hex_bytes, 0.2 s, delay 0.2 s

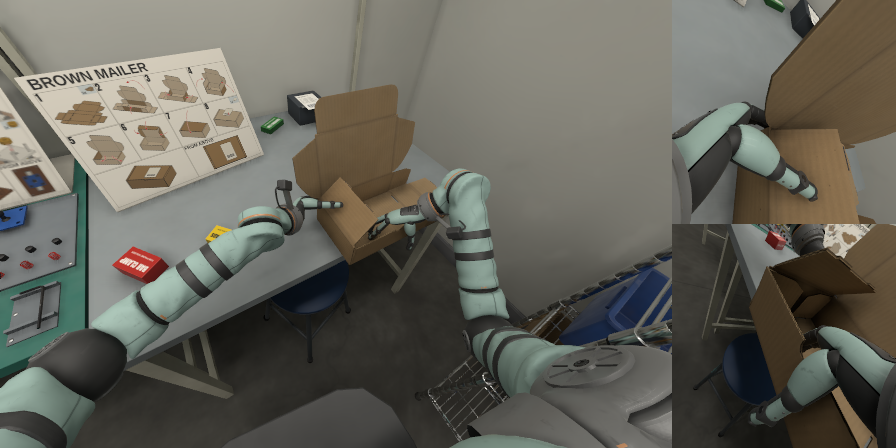R 172 482 351, -7 99 -15, -96 -2 29, 81, tips 13 -8 103, 18 89 104, 3 90 105. L 19 415 413, 93 10 36, 35 -55 -76, 76, tips 11 6 105, 17 -79 107, 4 -86 106. Base. Head -22 40. Camera 1297, 6 77 64, 100 -7 0

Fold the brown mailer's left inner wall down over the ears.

8008008008008008000008008008008008008008137FB8067CF7BF8B08C07FE815497800800800800800800800800800800800800800800
